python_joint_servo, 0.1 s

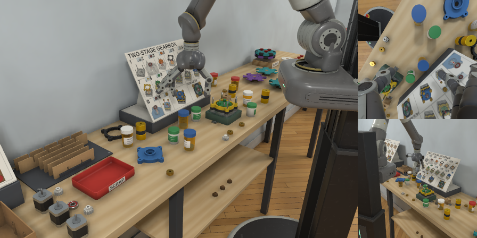R joints -13 30 -30 122 16 40 -53, 492 -104 173, -1 1 -100, 99 10 -1, 108, tips 0 -68 176, 30 125 157, 0 63 178, -30 125 156. Torso joints 893. Base. Camera 363 1117 647, 13 -89 -44, -99 -15 1
arm.servo_j([-0.222, 0.526, -0.527, 2.133, 0.286, 0.701, -0.925])
arm.gripper.move(0.108)
arm.move_thumb(0.000, -0.068, 0.176)
arm.move_index(0.030, 0.125, 0.157)
arm.move_middle(0.000, 0.063, 0.178)
arm.move_ring(-0.030, 0.125, 0.156)
torso.move(0.893)
base.move(0.000, 0.000, 0.000)

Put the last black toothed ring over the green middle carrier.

arm.servo_j([-0.265, 0.550, -0.477, 2.026, 0.223, 0.771, -0.953])
arm.gripper.move(0.102)
arm.move_thumb(0.000, -0.065, 0.176)
arm.move_index(0.030, 0.125, 0.156)
arm.move_middle(0.000, 0.062, 0.178)
arm.move_ring(-0.030, 0.124, 0.157)
